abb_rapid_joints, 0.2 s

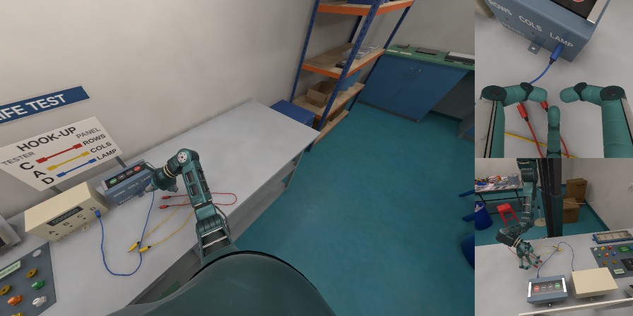R joints -35 33 85 61 -101 83, 429 422 70, 11 52 -85, 82 -54 -22, 22, tips 0 -20 137, 16 9 136, -17 10 136. Torso joints 588. Base. Camera 108 15 682, 66 12 -74, 18 -98 0
MoveAbsJ [-34.8,33.5,85.1,60.8,-100.9,82.9], vmax, fine, tool0;
g_MoveTo 22.2;
Set_thumb [0.0,-19.6,136.7];
Set_index [16.2,9.4,136.1];
Set_middle [-17.2,9.9,136.4];
Set_torso [587.5];
Set_base [0.0,0.0,0.0];

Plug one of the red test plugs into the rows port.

MoveAbsJ [-33.4,32.8,84.8,62.6,-99.3,90.0], vmax, fine, tool0;
g_MoveTo 22.4;
Set_thumb [0.0,-19.2,136.4];
Set_index [16.6,9.1,136.3];
Set_middle [-17.1,10.3,136.4];
